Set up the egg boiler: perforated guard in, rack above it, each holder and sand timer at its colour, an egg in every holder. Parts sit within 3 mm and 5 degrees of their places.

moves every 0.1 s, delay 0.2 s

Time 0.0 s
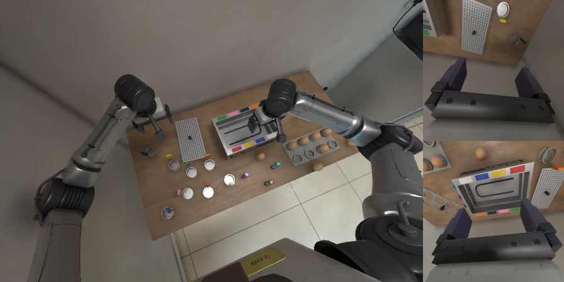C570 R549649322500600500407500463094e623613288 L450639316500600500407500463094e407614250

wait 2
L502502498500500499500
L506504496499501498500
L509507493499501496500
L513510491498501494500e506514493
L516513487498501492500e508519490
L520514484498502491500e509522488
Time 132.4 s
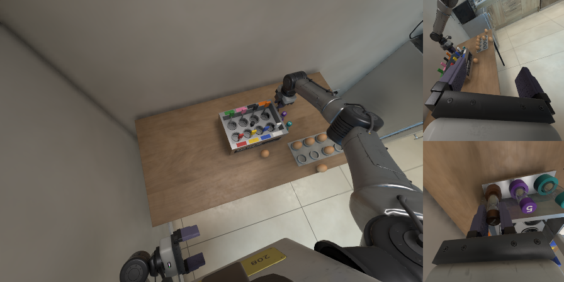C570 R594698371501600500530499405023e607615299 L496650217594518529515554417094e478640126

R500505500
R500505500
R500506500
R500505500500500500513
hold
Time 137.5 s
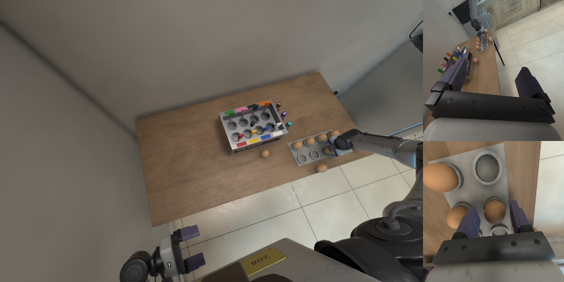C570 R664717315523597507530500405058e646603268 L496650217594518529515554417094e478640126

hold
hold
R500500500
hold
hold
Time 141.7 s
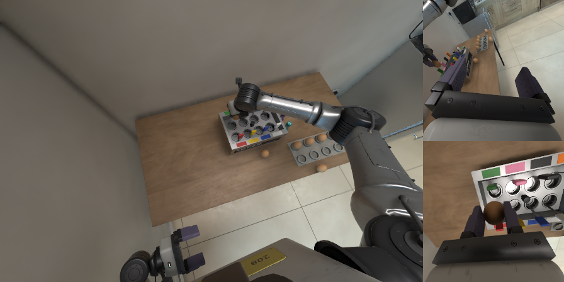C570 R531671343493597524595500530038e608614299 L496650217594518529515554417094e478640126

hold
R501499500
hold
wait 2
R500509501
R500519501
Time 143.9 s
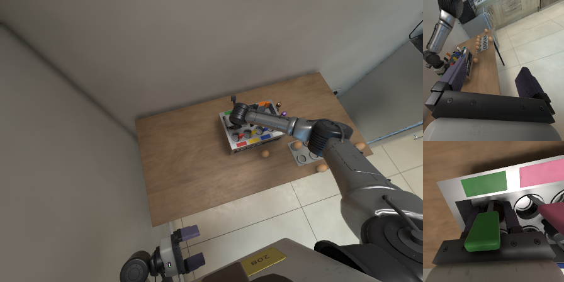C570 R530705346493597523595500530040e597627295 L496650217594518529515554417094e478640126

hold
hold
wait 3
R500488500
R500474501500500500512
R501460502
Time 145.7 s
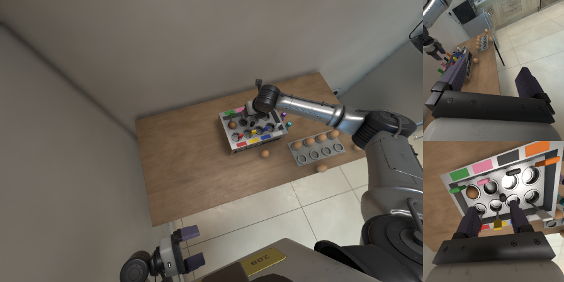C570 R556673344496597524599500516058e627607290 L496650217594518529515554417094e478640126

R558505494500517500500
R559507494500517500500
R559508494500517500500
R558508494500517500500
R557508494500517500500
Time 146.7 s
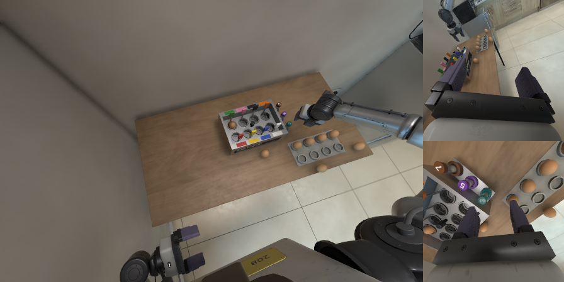C570 R617680338510597522590501456058e650587272 L496650217594518529515554417094e478640126

R555518493500514499500
R553523493500512500500
R550526494500509500500
R542531496500505500500
R532535497
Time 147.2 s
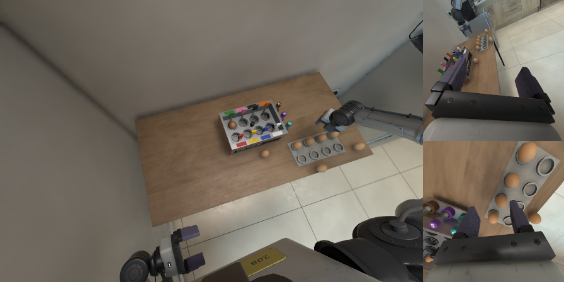C570 R645690335515597519576500435058e651588270 L496650217594518529515554417094e478640126

R519534498500501500500
R509529499
R502517500
hold
R500500500
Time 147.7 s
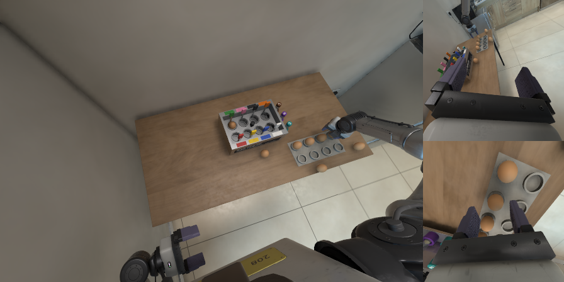C570 R658706334516597518573501432058e646600271 L496650217594518529515554417094e478640126

hold
hold
hold
hold
hold
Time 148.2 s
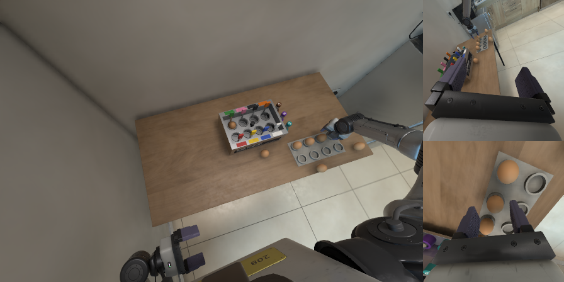C570 R658706334516597518574500432058e646600271 L496650217594518529515554417094e478640126

hold
R499513500
R500524500
R498529499
R500523500
R500514501
hold
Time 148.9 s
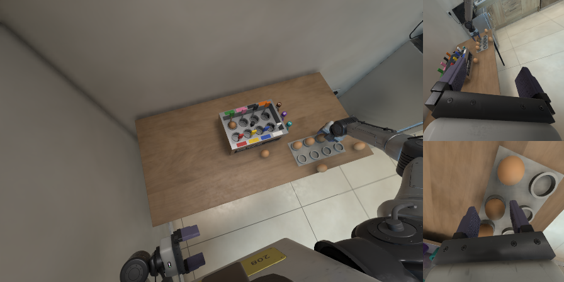C570 R657716333516597518574500432058e641610272 L496650217594518529515554417094e478640126

R500500500
R501499500500500499477
hold
R500500500
hold
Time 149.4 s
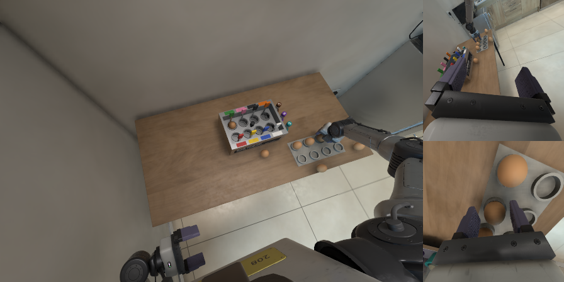C570 R658717334517597518574500432058e640611273 L496650217594518529515554417094e478640126

hold
hold
hold
hold
hold
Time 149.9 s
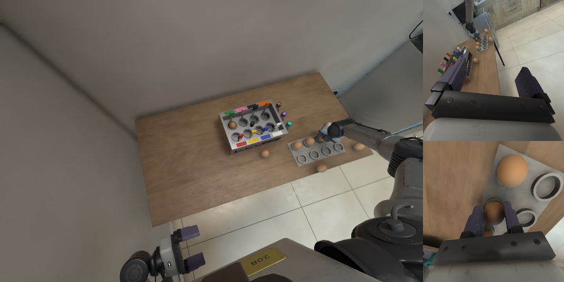C570 R658717334517597518574500432038e640611272 L496650217594518529515554417094e478640126

R500500500500500500496
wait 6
R498490501
R495479501
R487468504500499500500
R476463505500497500500
R464462508500494500500
R457465509499490501500
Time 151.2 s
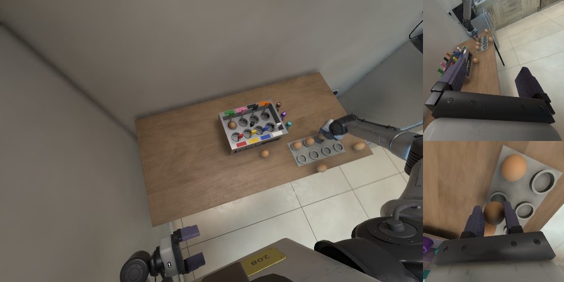C570 R652706335517597519575500434038e646600272 L496650217594518529515554417094e478640126

R452469510499486501500
R450472510500482500500
R449474511500480500500
R448476511500480501500
R446478512500480501500e494498511
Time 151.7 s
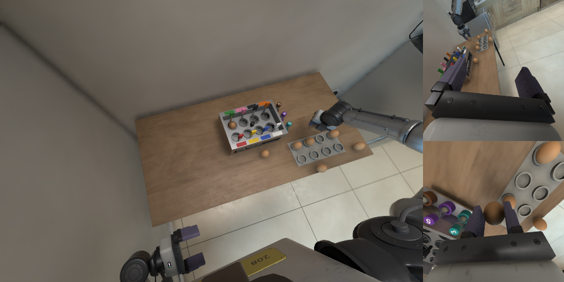C570 R628690340512597522589499455038e648592273 L496650217594518529515554417094e478640126

R446479511500479500500e492502512
R446479512500478500500
R446481511499479500500
R445481511500479501500
R445481511500479501500
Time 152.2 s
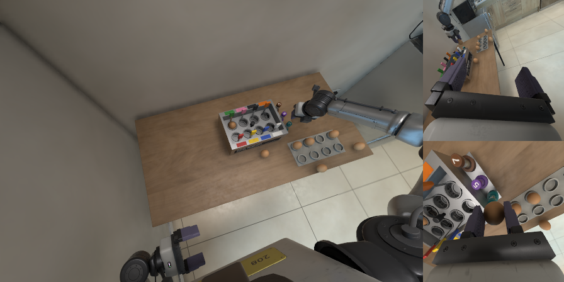C570 R600679345503597524600500491038e644594279 L496650217594518529515554417094e478640126

R446482511500479500500
R446484511500481500500
R449487510500485500500
R455492509500490500500
R466499507500495500500
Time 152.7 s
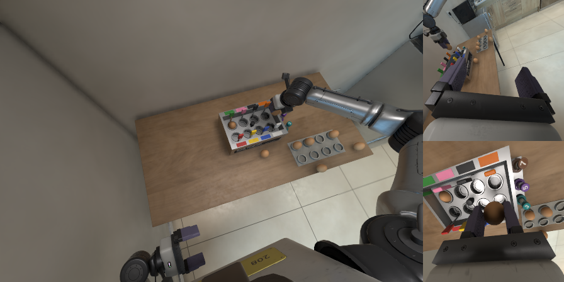C570 R572670351494597523597500526038e633600288 L496650217594518529515554417094e478640126

R478504505
R490505502
hold
hold
hold
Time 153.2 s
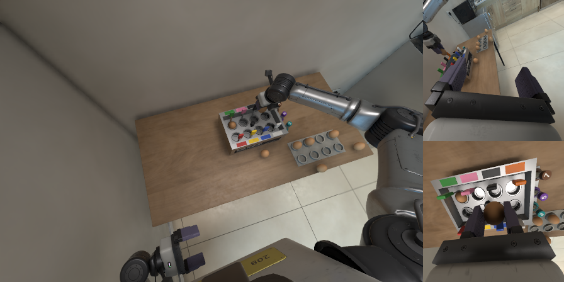C570 R562671353493597523595500530038e626604292 L496650217594518529515554417094e478640126

hold
R500509500
R499519501
R499533501
R499541502
R499547504
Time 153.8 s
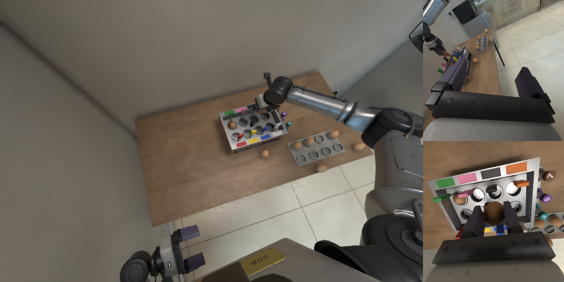C570 R562678353493597523595500530038e624608292 L496650217594518529515554417094e478640126

R498546506
R498540506
R499531504
R500520502
R500513501
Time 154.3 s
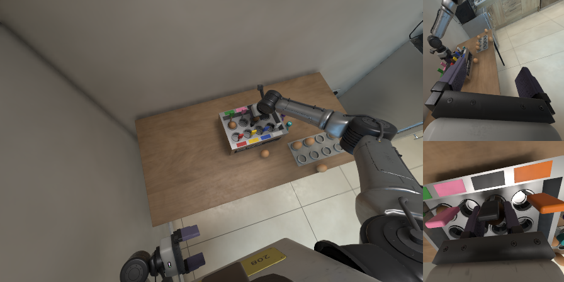C570 R561700356493597523595500530038e615618292 L496650217594518529515554417094e478640126

R500509501500499500500
R500508500
R500505500
R500502500500500500510
R500500500500500500508
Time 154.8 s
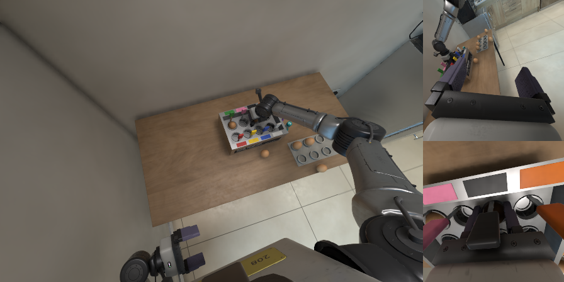C570 R561705356493597523595500531038e612620292 L496650217594518529515554417094e478640126

hold
hold
hold
hold
hold
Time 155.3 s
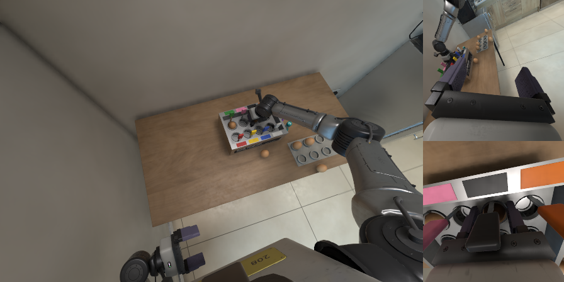C570 R561705356493597523595500531046e612620292 L496650217594518529515554417094e478640126

hold
hold
hold
R500489500
R500477500
R500463501
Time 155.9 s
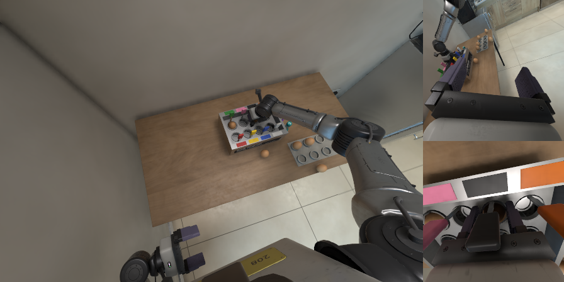C570 R561704356493597523595500531046e613620292 L496650217594518529515554417094e478640126

R501456500500500500512
R506456498
R515461495
R526469491499502500500
R536477487499505500500
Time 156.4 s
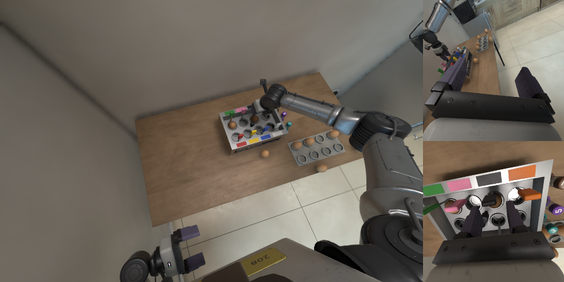C570 R563683355493597523595500531056e623610292 L496650217594518529515554417094e478640126

R545486484500508500500
R549494482500510500500
R552500482500512500500
R551504482500513500500
R551507482500513500500
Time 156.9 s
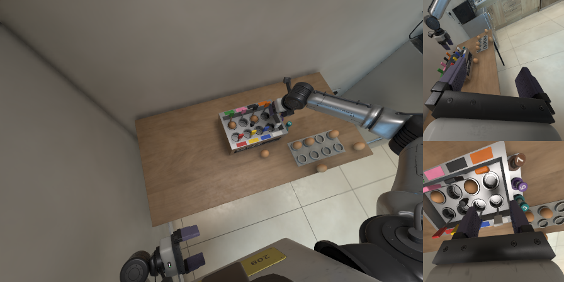C570 R586676347496597524599500516058e639598282 L496650217594518529515554417094e478640126

R551510482500512500500
R551512482500512500500
R550513482500512500500
R549516482500512500500
R548520483500511500500
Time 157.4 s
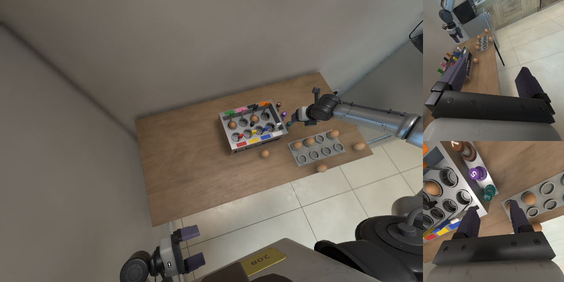C570 R612681338502597524600500494058e649587273 L496650217594518529515554417094e478640126

R545525484500509500500
R542530485500507500500
R534535487499505500500
R525537491
R513533495
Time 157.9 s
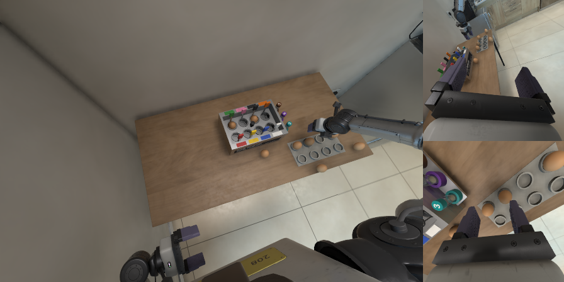C570 R635695330505597524598500479058e651588270 L496650217594518529515554417094e478640126

R506526498
R502515500
hold
R500500500
hold
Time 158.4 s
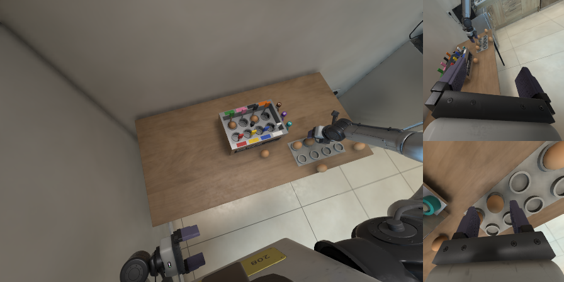C570 R639706329505597523598500478058e648596270 L496650217594518529515554417094e478640126

R499502500
R500512500
R500523500
R500527499e488521506
R499523500
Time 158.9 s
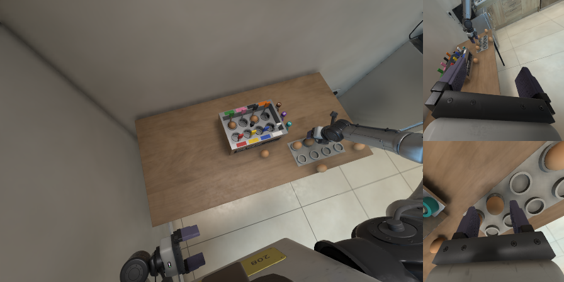C570 R639711329505597523598500478058e646600271 L496650217594518529515554417094e478640126

R500513501
hold
hold
R501499500501500500476
hold
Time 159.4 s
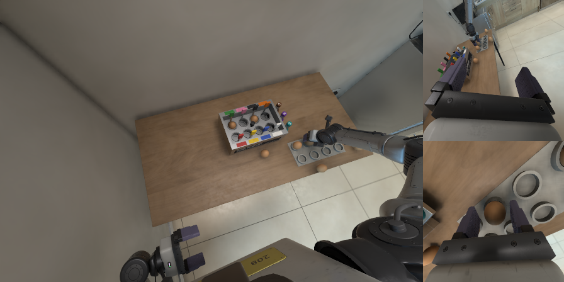C570 R639718328505597523598500478058e643605272 L496650217594518529515554417094e478640126

R500500500
hold
hold
hold
hold
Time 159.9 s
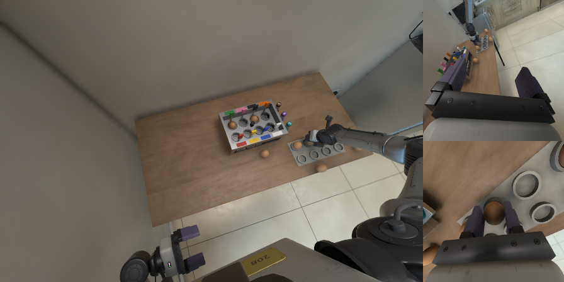C570 R639717328505597524598500478038e643605272 L496650217594518529515554417094e478640126

hold
R499490500
R498479501
R496465502
R491456503
R482451504500499500500
R474452505500498500500
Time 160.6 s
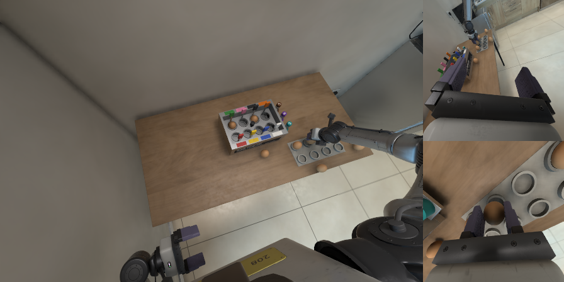C570 R637707329505597524598500478038e648594271 L496650217594518529515554417094e478640126

R466456507500497500500
R461461509500495500500
R456466510499493501500
R452470511499491501500
R449473511500490500500
